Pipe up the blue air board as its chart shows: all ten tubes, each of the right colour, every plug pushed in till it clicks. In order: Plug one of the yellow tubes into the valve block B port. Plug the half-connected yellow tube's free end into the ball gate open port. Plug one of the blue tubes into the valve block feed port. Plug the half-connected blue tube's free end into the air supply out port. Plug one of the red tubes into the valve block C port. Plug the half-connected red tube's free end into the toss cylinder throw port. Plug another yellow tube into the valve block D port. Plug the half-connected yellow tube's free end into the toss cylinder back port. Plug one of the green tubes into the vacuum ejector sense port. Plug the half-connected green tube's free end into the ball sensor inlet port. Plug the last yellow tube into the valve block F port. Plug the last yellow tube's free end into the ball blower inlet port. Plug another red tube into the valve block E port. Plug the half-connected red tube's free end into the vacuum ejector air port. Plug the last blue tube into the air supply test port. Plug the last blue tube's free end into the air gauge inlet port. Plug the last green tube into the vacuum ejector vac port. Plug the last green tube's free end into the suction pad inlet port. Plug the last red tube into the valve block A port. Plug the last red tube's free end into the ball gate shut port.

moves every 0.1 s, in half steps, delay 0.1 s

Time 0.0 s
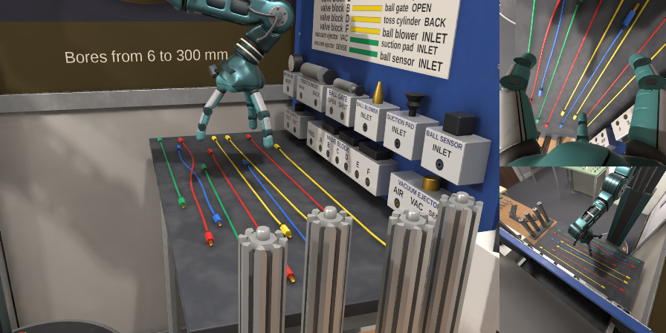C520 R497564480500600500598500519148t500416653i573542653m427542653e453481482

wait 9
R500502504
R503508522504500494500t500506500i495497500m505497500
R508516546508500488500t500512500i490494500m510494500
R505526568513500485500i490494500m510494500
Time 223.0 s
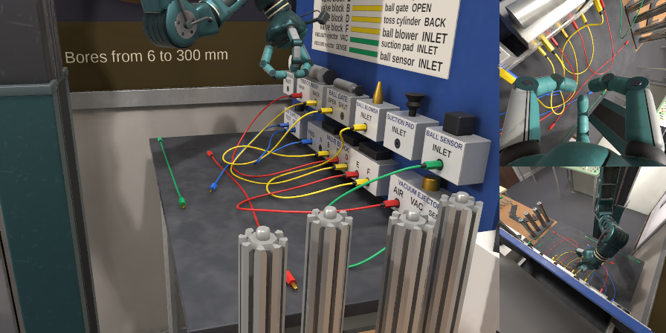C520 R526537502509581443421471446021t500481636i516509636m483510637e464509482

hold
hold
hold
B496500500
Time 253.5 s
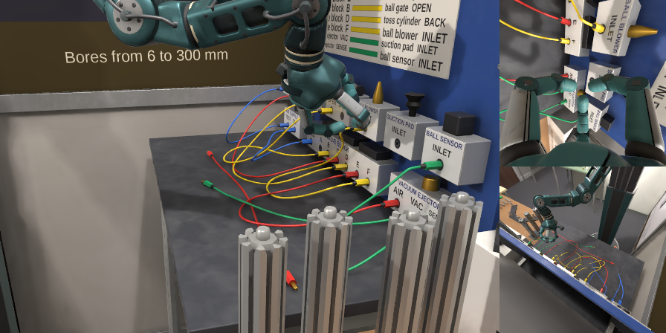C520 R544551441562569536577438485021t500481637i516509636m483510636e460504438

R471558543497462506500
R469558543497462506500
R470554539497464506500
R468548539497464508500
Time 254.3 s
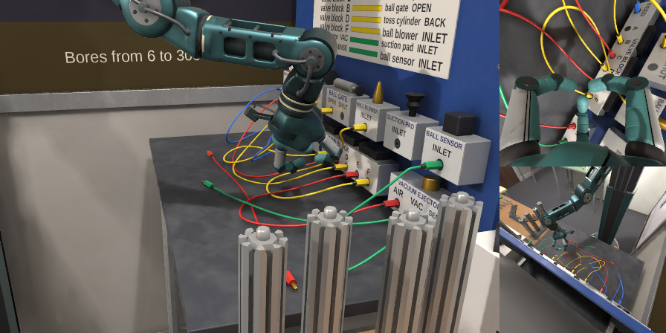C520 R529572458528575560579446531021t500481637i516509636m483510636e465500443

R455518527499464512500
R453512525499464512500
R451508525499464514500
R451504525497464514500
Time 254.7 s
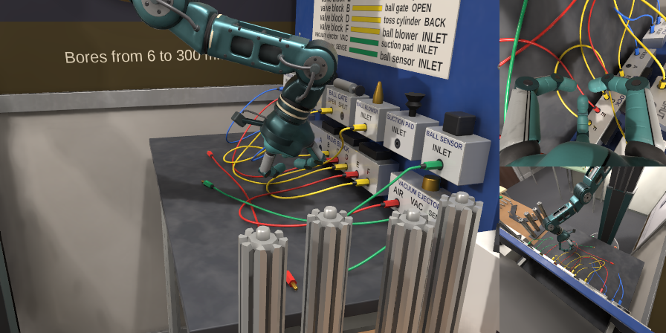C520 R519575463505577564572453551021t500481637i516509636m483510636e468497446

R449500525497464514500
R445500524496466516500
R445498524498466516500
R447498523499468514500
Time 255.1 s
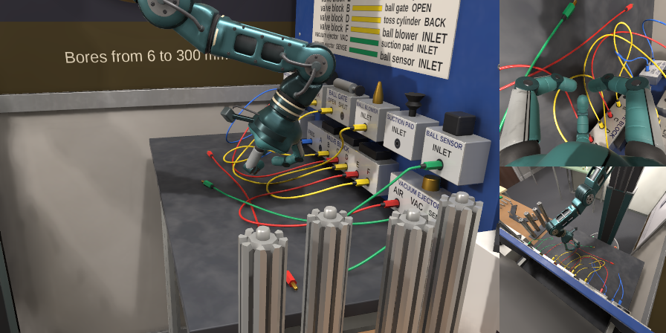C520 R507575468481577560561462569021t500481637i516509636m483510636e468498451

R454498521497472512500
R459504522497480510500
R468510519497486508500
R479508512499492506500
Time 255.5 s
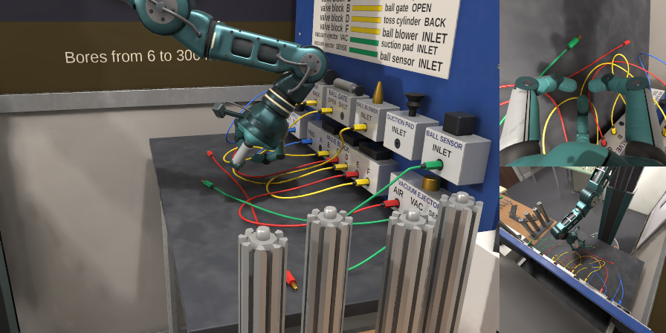C520 R498576472466577554552467579021t500481637i516509636m483510636e465502456

R493502505500496502500
hold
hold
R502502500494496495500
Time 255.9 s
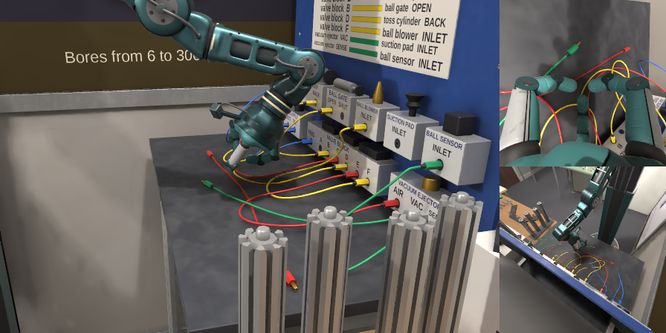C520 R497576473464576554551468580021t500481637i516509636m483510636e465502456

R504504500487492491500
R508506503482488484500
R510508505480486482500
R515510508480482480500
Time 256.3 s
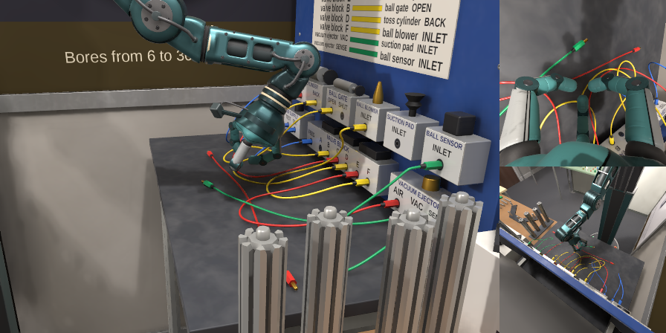C520 R498578473468585541541473587021t500481637i516509636m483510636e461506460

R521510510482478478500
R529508513488476477500
R539504516496474477500
R546500519506472483500
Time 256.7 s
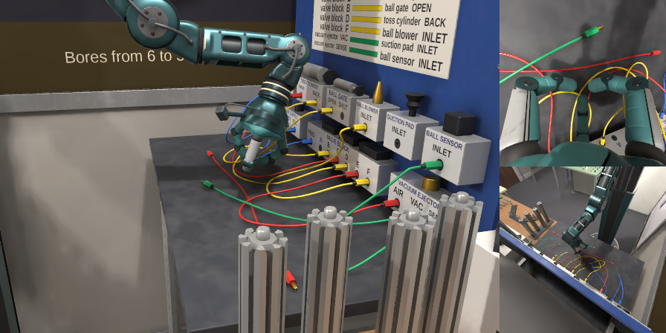C520 R505579475477593529521476595021t500481637i516509636m483510636e458507465

R550496523515472488500
R546494523525476493500
R536494520530484499500
R506496515527494507500
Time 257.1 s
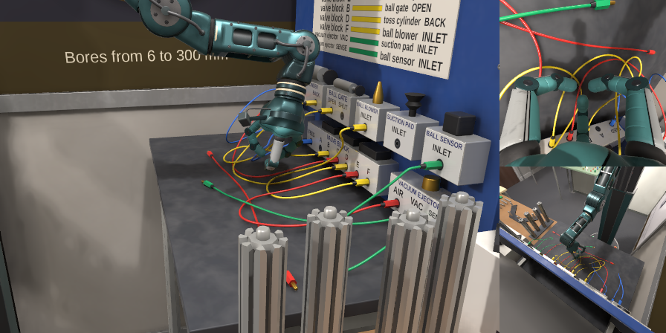C520 R514578480476589540504460592021t500481637i516509636m483510636e466500465

R475502507523506514500
R442510498510516521500
R423516490498524522500
R413520485490528521500
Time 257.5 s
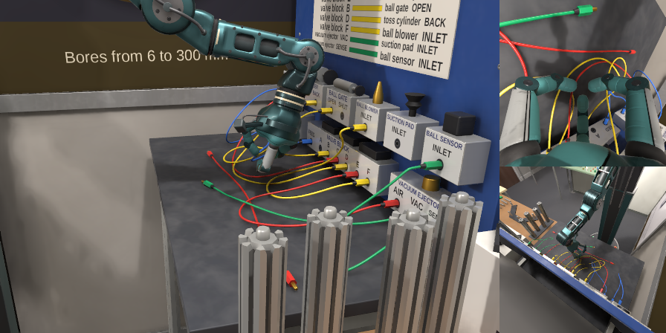C520 R504580481469581549518454587021t500481637i516509636m483510636e462504462

R413522485486528519500
R419526485484524516500
R427532486484520514500
R445536488485514510500
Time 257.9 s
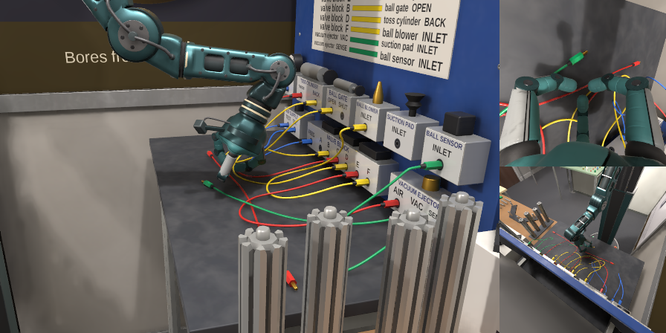C520 R487585477469583546538467586021t500481637i516509636m483510636e448514460

R465540492487508507500
R482536496492504503500
R494528499t500503500i498499500m502499500
R500518500t500505500i496498500m504498500
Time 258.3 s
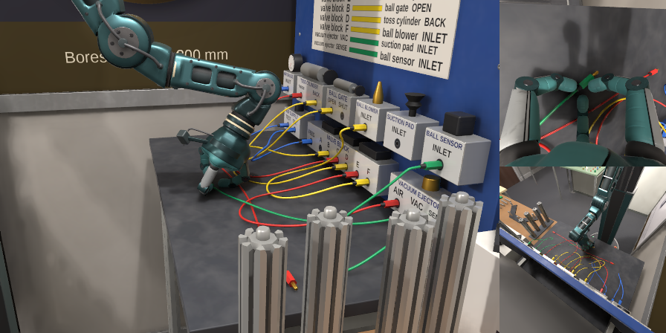C520 R482593476468585542543474586020t500481636i516509636m484509636e447515461

Rt500505500
R498510500t500504500i496498500m503498501
Rt500504500i496498500m503498501
Rt500504500i500500501m503498501
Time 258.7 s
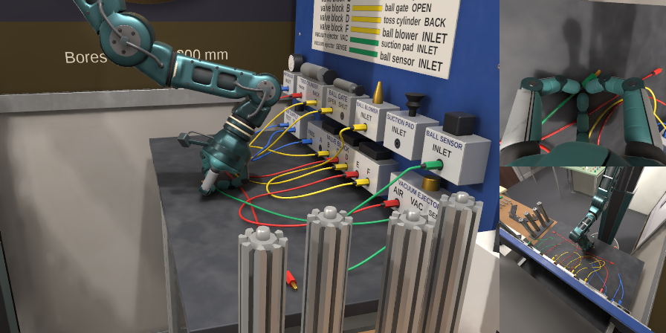C520 R482593476469585542543473586011t500487636i512507636m488507636e447515461

R496510500t500499500m503498501
Rm504498501
Rm504498500
R496502502m504498500
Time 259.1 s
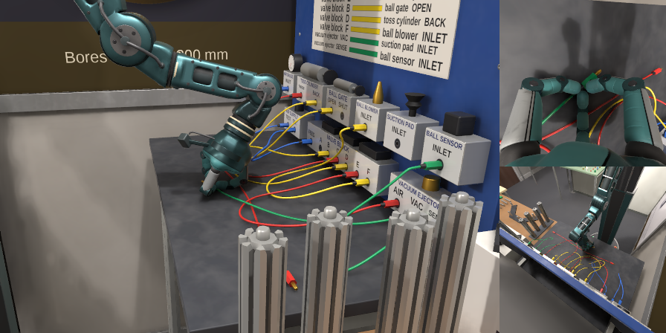C520 R483593476469585542543473586008t500487636i513507636m492505636e447515461

R496494502502500502500m504498500
R496482502507500507500t500503498i496498497m504498496
R498470500513500509500t500504498i495497496m504498496
R500476498511500507500t500505498i495497496m505497495
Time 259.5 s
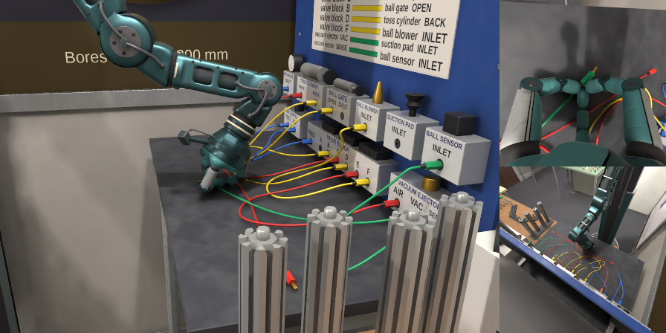C520 R482590476465582546544471585004t500488635i510506635m494504636e448515460

Rt500504498i496498498
R500496500t500505498i497498498m506496495
Rt500505497i496498498m507496494
Rm508496494
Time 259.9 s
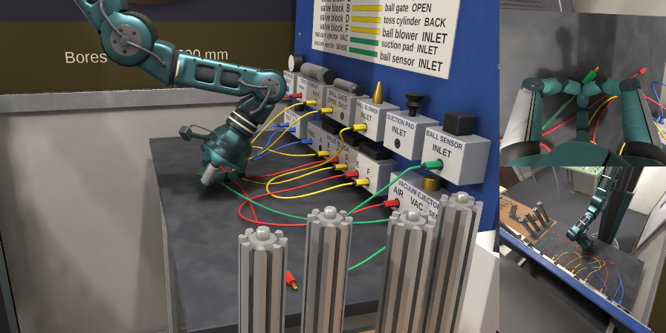C520 R482588476464580548544470584002t500489635i508504633m493504636e448515459

Rt500505497
R504498500t500507497i495497497m509495493
R522486498502502496500t500507496i494496496m510494492
R545472495507506491500t500508495i493496495m511493491
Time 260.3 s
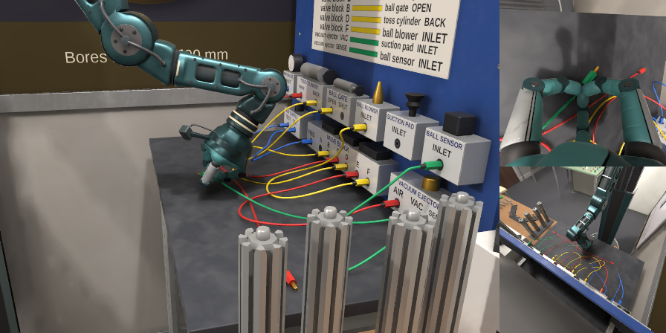C520 R483587476465580548544469584001t500489636i507504634m493504637e449514459

R572468489512512485500t500508494i492495494m512493490
R592472486514518483500t500509494m513492489
R605476479514524481500i491495493
R605478475514528481500t500510493i490494492m514492488
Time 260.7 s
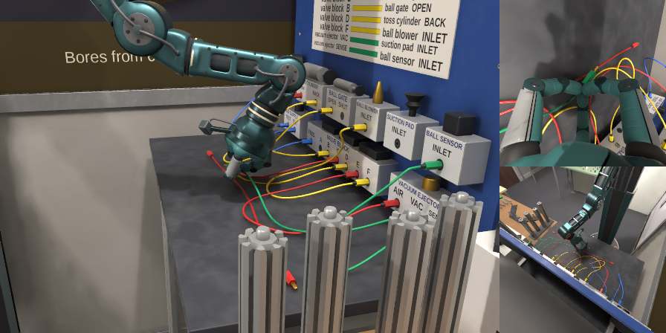C520 R502581474481579559550456575001t500490636i507504634m493504637e459507455

R597478474514532483500t500511493m515491487
R585478473512534485500t500511492i489494491m516491486
R574478470509536487500t500512491i488493490m517490485
R561476470507538491500
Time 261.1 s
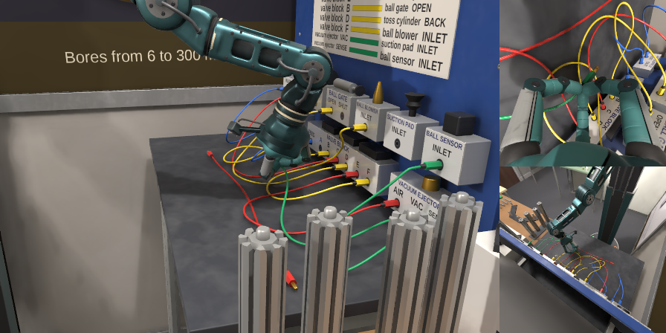C520 R521576468505574568560444557001t500490636i507504634m493504637e469497447

R548476469507540495500t500513491i487492489m518490484
R537476470506540499500t500513490i486492488m518489483
R527476471506540501500
R519474470506538503500t500514490
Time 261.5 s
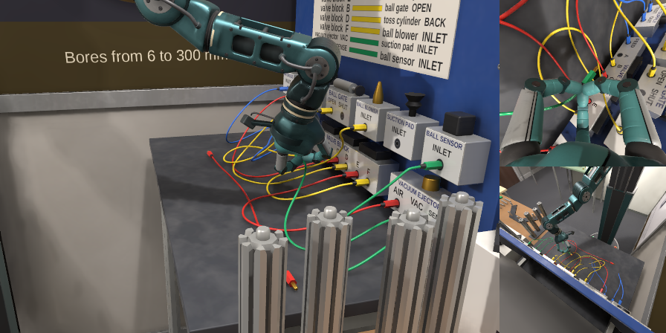C520 R530571462526571566573441535001t500490637i507504635m493504637e467498443

R513474469506538505500t500514489i485491486m520489481
R511474471506538505500t500514490i486492488m519489483
R507476471508538505500m519489482
R503476472508538505500
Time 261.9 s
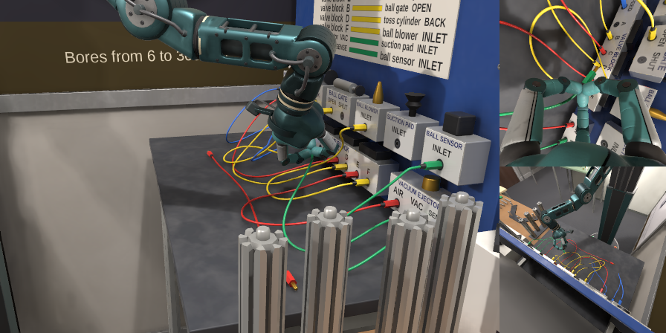C520 R533565455541569560581443511000t500490637i507504635m493504638e461503440

R501476470508538505500t500514489i486492487
R499476472507538507500
R499476472509538507500
R497476474510538505500
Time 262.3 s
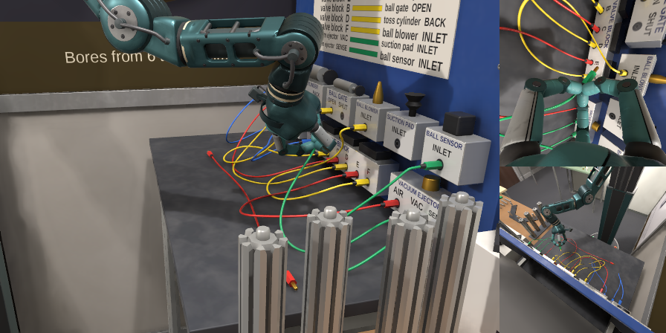C520 R533560449553568550583447484000t500490637i507504635m493504638e455508439

R497478472510538505500
R495478471510538505500
R495478471510538505500
R495480473510538505500
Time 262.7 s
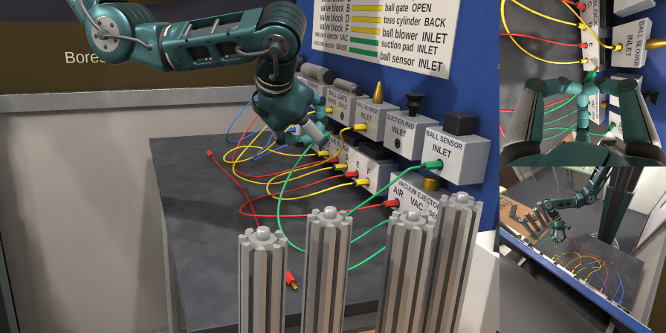C520 R533556442563568538577452458000t500490637i507504635m493504638e449512438

R497480474512538505500
R499482472512536505500
R503484472509536507500
R507490475509538507500
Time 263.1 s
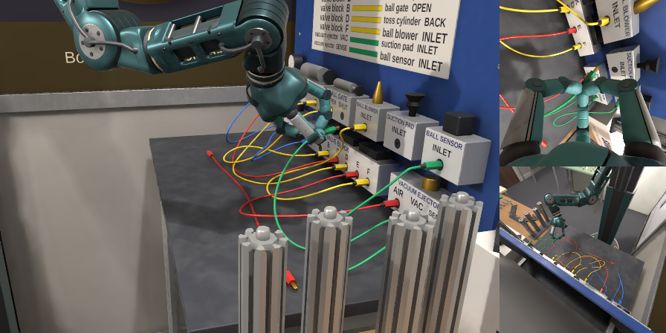C520 R533552436569568525564459435000t500490637i507504635m493504638e445514438

R520498478507538511500
R536506482504534515500
R559518492500522516500
R574530502496510518500t500515488i485491486m520488480
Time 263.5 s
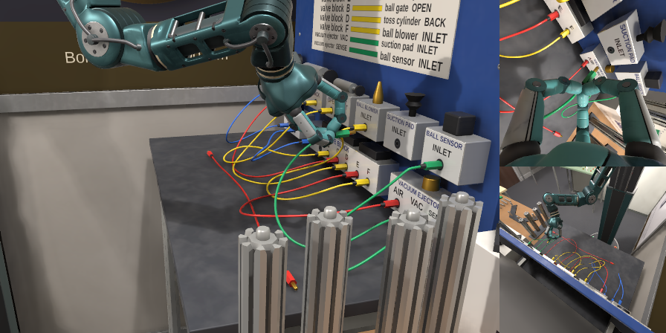C520 R540553432566574512551467420000t500490637i507504635m493504638e450511437

R571524510497502514500t500517487i483490484m522487478
R555514512497498508500t500518485i481489481m524486475
R527506509t500519484i480488480m525486474
R508500505i480488479m525485473
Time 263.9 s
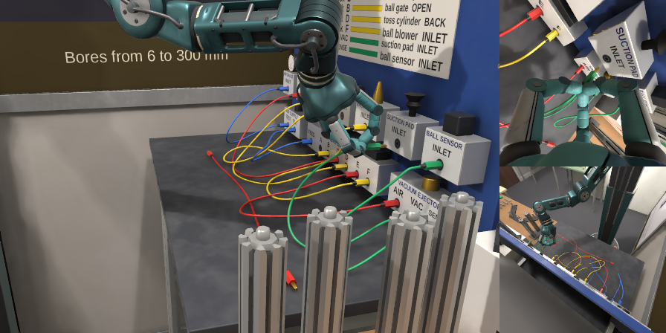C520 R552557434560579510553469421000t500491637i507504635m493504638e464500436

Rt500518485i481489482m524486476
Rt500515488i485491486m520488481
hold
R502500500i485491486
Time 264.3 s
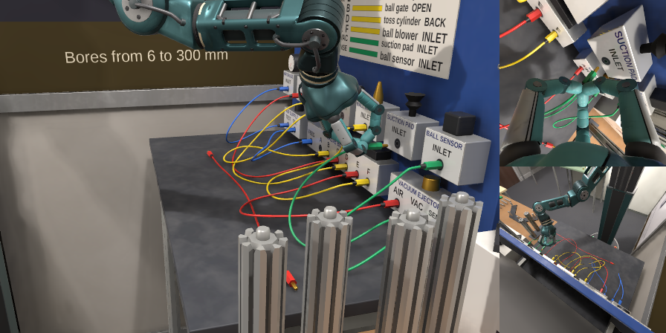C520 R551557434561579510553469421000t500491638i507504635m493504638e464500436

R508496503500500498500
R512492505501498494500
R513492507501496490500
R514496505501496490500
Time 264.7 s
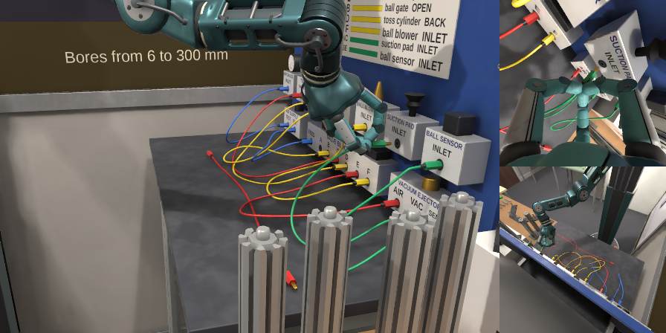C520 R554556435564576511553467422000t500491638i507504635m493504638e464500436

R512502501
R512506497
R511510495
R508510497500500498500
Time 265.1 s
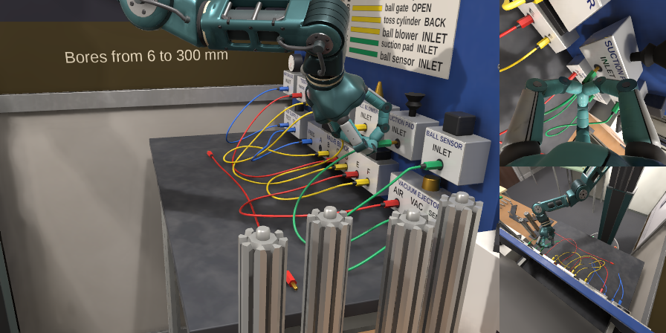C520 R556557435565575512553466422000t500491638i507504635m493504638e466497435

R506500499503500492500
R506494505506500485500
R510494505506500481500t500516486i483490484m522487478
R515494506504500482500t500518485i481489481m524486475
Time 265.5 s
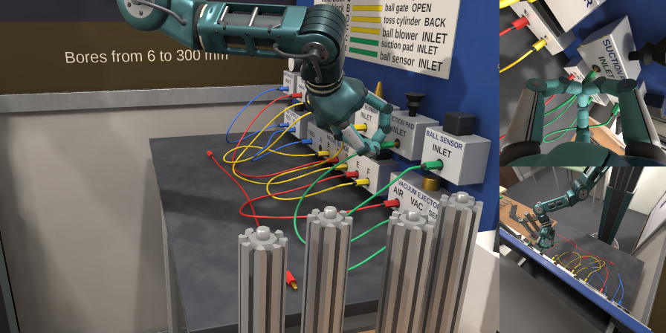C520 R557557435571569514550465421000t500491638i507504635m493504638e464500435

R516496504501500488500t500519483i479488479m525485473
hold
hold
R508498503500500498500
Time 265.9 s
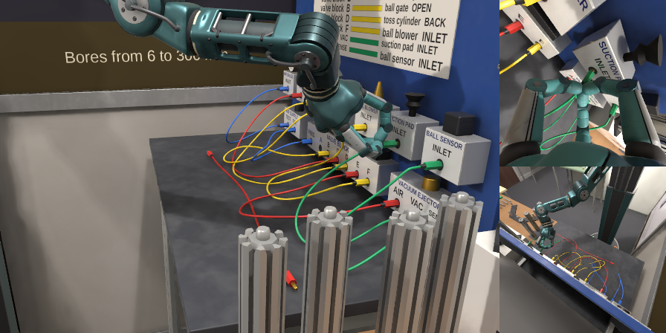C520 R558556435575565514548463420000t500491638i507504636m493504638e463501435

hold
R510498503
R515496506
R523494506
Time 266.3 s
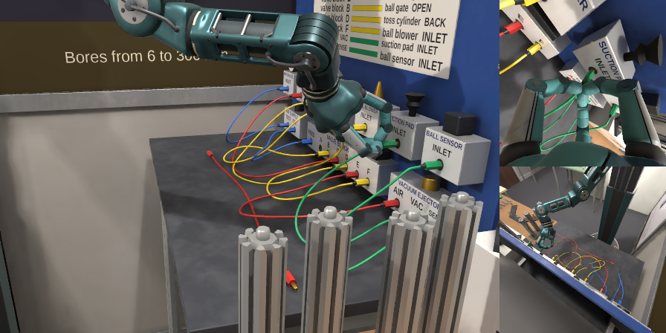C520 R558557435575565514548463420000t500491638i507504636m493504638e463500435

R529494507
R531494509
R527496507
R525494507
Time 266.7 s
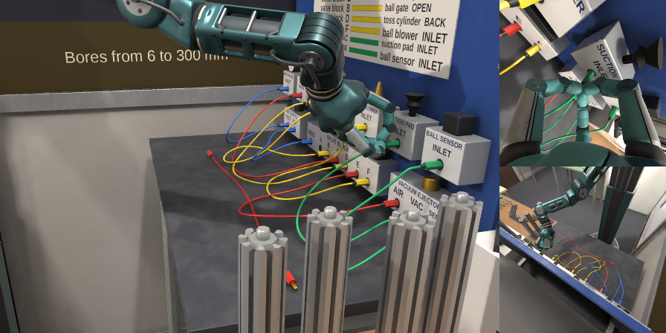C520 R559557435574566515548463420000t500491637i507504635m493504638e465498435

hold
hold
R514496501498500498500t500517485i482489482m523487476
R504498498498500500500t500507492i492495491m511493487
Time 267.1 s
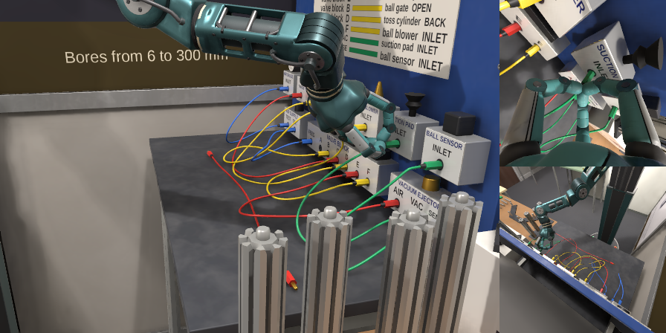C520 R559557435574565514548463420000t500490637i507504635m493504638e465498435

R502500498t500495497i505503499m496502496
R500498498t500491499i510506501m490506498
R494490495t500490501m489506499
R485484494m491505502
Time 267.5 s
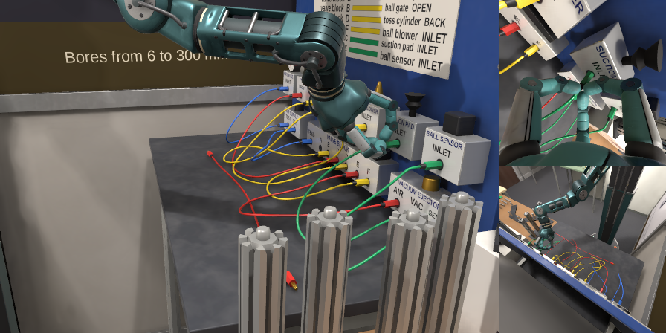C520 R559556435574566514548463421016t500483636i514508636m486508635e464500435

R475478493t500498501m497502501
R464476494
R447480506502492502500
R429490525502484502500
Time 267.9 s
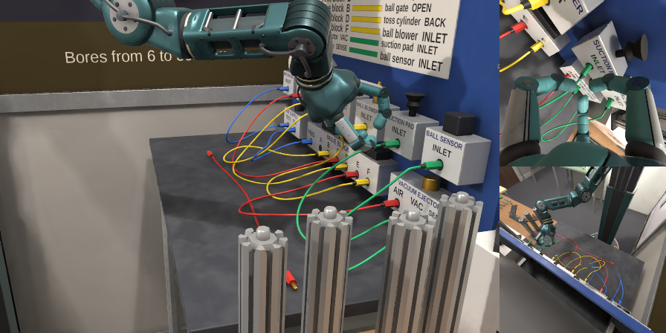C520 R552551435573566516550463421022t500481637i517510636m483510636e456506436

R421502548502480502500
R418512570502478502500
R423518584502478502500
R426520587500478504500
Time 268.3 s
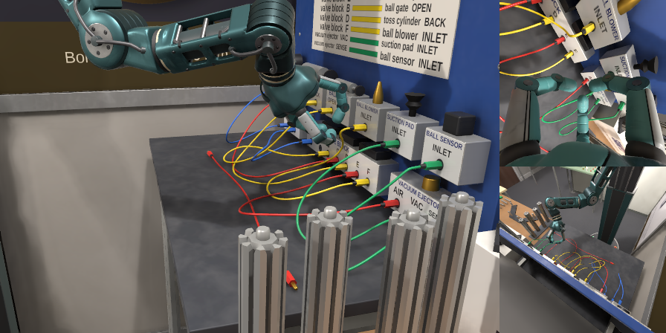C520 R535553448569567527561465429022t500481637i517510636m483510636e444516442

R430520589500478504500
R434518588500476502500
R436516590500476500500
R436514592500476500500
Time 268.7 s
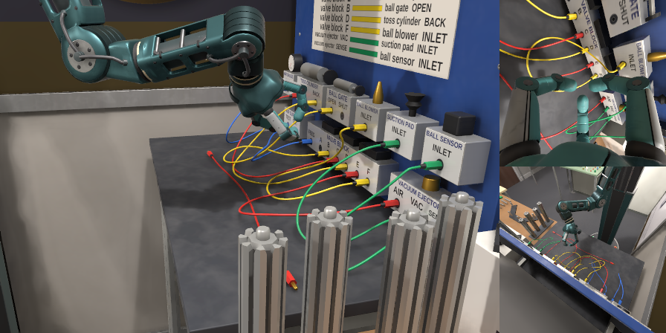C520 R520557467563568537573465441022t500481637i517510636m483510636e433521450

R436512592500476502500
R438510594500474502500
R440508594498472500500
R440506594498472500500
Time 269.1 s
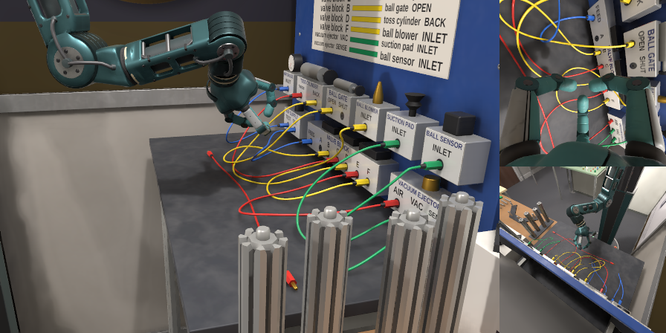C520 R507559487555569547582465455022t500481637i517510636m483510636e425524455

R440506594498472500500
R440508594498472500500
R440512594498470500500
R440516592496470500500
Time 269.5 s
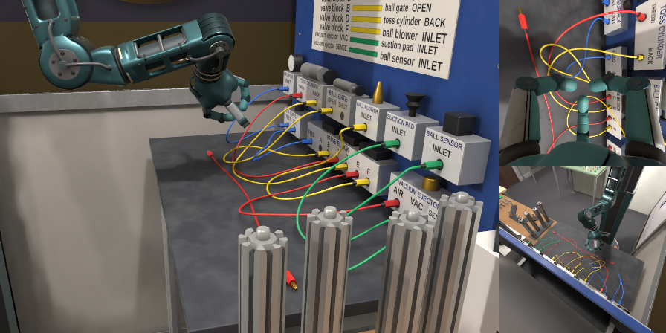C520 R494561507545570555589464474022t500481637i517510636m483510636e420525459

R441532584496468502500
R446548571493466505500
R463560542491464507500
R480562518491462507500
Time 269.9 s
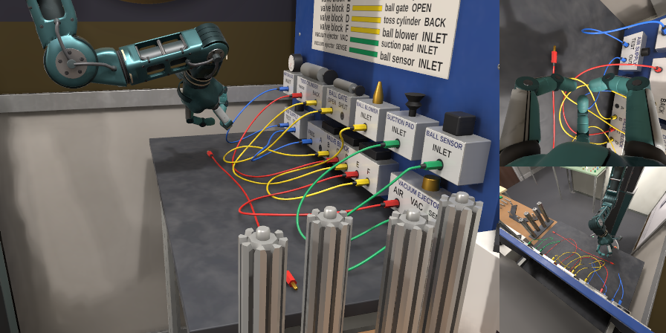C520 R483570522529574561594465498022t500481637i517510636m483510636e421524462

R492554501491462507500
R498540496491462505500
R502528496492462503500
R502522500492462501500
